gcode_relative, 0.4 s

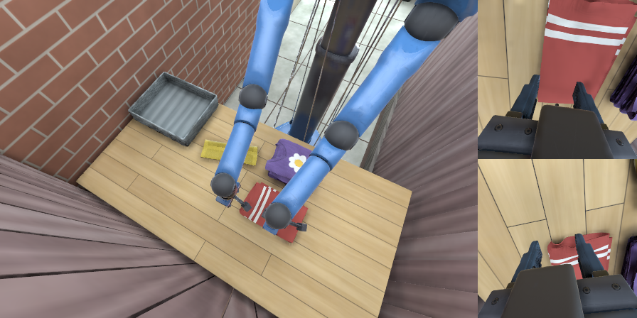R 653 -98 99, -10 0 -99, -99 -1 10, 55. L 655 90 101, -11 1 -99, -99 0 11, 55. Base. Camera 825 66 977, -34 -23 -91, -50 87 -3

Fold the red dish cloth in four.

T1 G91 G1 X-0.1 Y0.4 Z0.1
T2 G91 G1 X0.1 Y0.6 Z-0.1
M100 (base) 3.6 74.6 0.2
